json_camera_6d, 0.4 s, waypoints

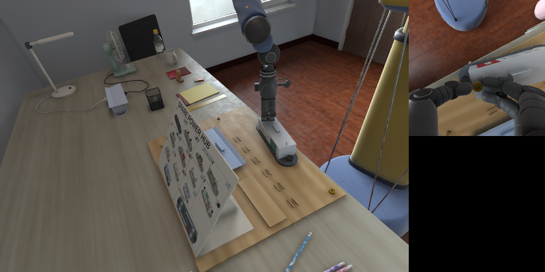R 264 -85 1007, 13 79 60, -13 62 -78, 18, tips 0 -21 158, 15 20 160, -15 20 160. Camera 707, -13 -75 -65
{"arm": {"position": [0.264, -0.085, 1.007], "rotation": [0.983, -0.026, -0.184, -0.129, 0.617, -0.777], "gripper": 0.018, "thumb": [0.000, -0.021, 0.158], "index": [0.015, 0.020, 0.160], "middle": [-0.015, 0.020, 0.160]}}

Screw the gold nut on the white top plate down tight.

{"arm": {"position": [0.263, -0.085, 1.007], "rotation": [0.771, -0.495, 0.399, 0.611, 0.402, -0.682], "gripper": 0.018, "thumb": [0.000, -0.021, 0.158], "index": [0.015, 0.020, 0.160], "middle": [-0.015, 0.020, 0.160]}}
